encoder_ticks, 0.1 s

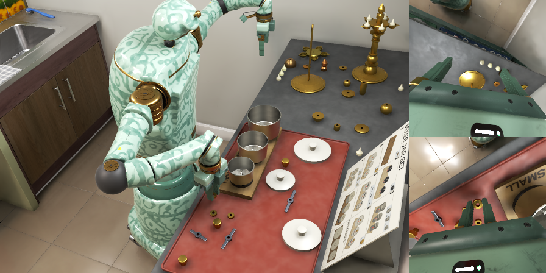R joints 97 92 -93 140 116 -102 105, 331 -358 47, 0 0 -100, 41 91 0, 21. L joints 108 83 -73 123 155 -138 95, 385 384 188, 0 0 -100, 0 100 0, 110. Torso joints 230. Base. Camera 627 -1250 1061, -25 73 -63, 96 25 -9
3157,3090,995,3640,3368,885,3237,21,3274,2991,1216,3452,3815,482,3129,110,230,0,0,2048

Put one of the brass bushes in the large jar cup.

3210,3032,1071,3644,3531,759,3352,0,3274,2991,1216,3451,3814,483,3128,110,230,0,0,2048
